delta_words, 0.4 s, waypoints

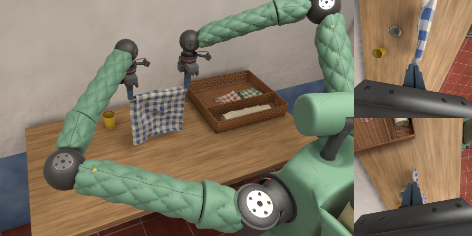R 70 705 1117, 0 100 0, 39 0 -92, 2. L -172 708 1013, 1 100 0, 38 -1 -92, 2. Base. Camera 1019, 2 63 78, 100 -4 0

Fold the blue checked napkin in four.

R right 2 up 1 cw 1 close 1 L left 2 up 1 tipaway 0 close 1 B500500500
